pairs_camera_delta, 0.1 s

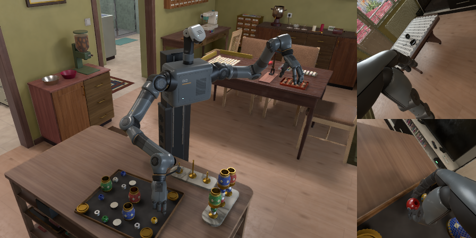R -74 413 1273, -1 87 48, -3 48 -87, 10, tips 15 27 123, 25 63 125, 6 44 70, -13 40 62. L 642 -234 1625, -2 87 49, -49 -43 76, 96, tips 17 13 122, 29 -106 123, 6 -107 125, -18 -107 121. Camera 1020, 2 -87 -49

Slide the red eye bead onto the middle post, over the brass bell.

R: position x=+14 y=-22 z=+5 rotation rx=+0.5 ry=-5.0 rz=-2.4 grip=-10 thumb thumb_x=+3 thumb_y=+13 thumb_z=-3 index index_x=-1 index_y=-13 index_z=-4 middle middle_x=+0 middle_y=+0 middle_z=-2 ring ring_x=+0 ring_y=+0 ring_z=-2 | L: position x=+0 y=+0 z=+0
